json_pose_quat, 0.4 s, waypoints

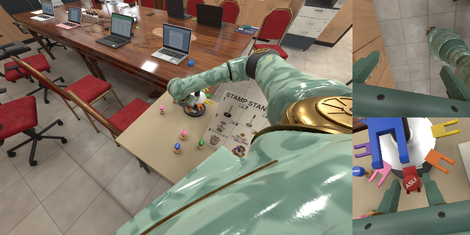R 459 -395 912, 17 -51 -85, -95 -31 0, 40. L 170 502 1313, 0 0 -100, 0 -100 0, 110. Base. Head -37 53. Camera 107 -44 1423, 49 -36 -80, -60 -80 0
{"right": {"position": [0.459, -0.395, 0.912], "rotation": [0.162, 0.778, -0.564, 0.224], "gripper": 0.040}, "left": {"position": [0.170, 0.502, 1.313], "rotation": [0.000, 1.000, 0.000, -0.001], "gripper": 0.110}, "base": [0.000, 0.000, 0.000], "head": [-0.638, 0.919]}

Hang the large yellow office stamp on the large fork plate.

{"right": {"position": [0.438, -0.379, 0.940], "rotation": [0.162, 0.775, -0.569, 0.224], "gripper": 0.045}, "base": [0.000, 0.000, 0.001]}
